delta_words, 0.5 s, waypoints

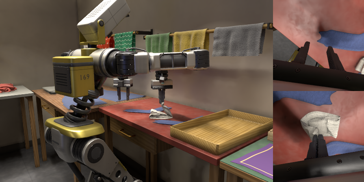R 135 281 1190, 0 100 0, -99 0 -14, 2. L -85 288 1323, 0 100 0, 94 0 -35, 45. Base. Camera 1130, 0 18 98, 100 2 0

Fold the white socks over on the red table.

R left 30 down 33 near 5 cw 7 close 1 L right 0 B500500500
